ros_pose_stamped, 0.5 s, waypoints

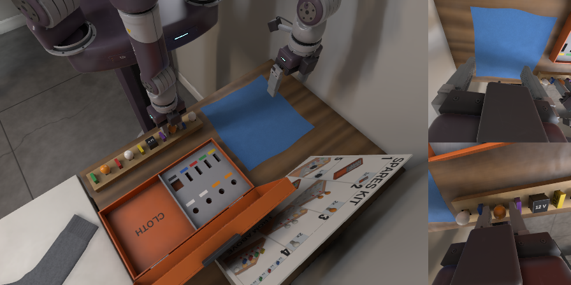R 277 -48 48, 0 0 -100, 13 -99 0, 38. L 394 268 191, 0 0 -100, 0 -100 0, 94. Base. Camera 698 -140 710, -41 24 -88, 50 87 0
right_pose: {position: {x: 0.2770, y: -0.0480, z: 0.0481}, orientation: {x: -0.998, y: -0.064, z: 0.001, w: 0.000}}
right_gripper: {position: 0.0376}
left_pose: {position: {x: 0.3939, y: 0.2676, z: 0.1913}, orientation: {x: 1.000, y: 0.000, z: -0.001, w: 0.000}}
left_gripper: {position: 0.0940}
base: {forward: 0.0000, left: 0.0000, turn_left: 0.000}

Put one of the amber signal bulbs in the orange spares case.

right_pose: {position: {x: 0.2773, y: -0.0480, z: 0.0454}, orientation: {x: -0.998, y: -0.059, z: 0.000, w: 0.001}}
right_gripper: {position: 0.0146}
left_pose: {position: {x: 0.3947, y: 0.2683, z: 0.1911}, orientation: {x: 1.000, y: 0.000, z: 0.000, w: 0.000}}
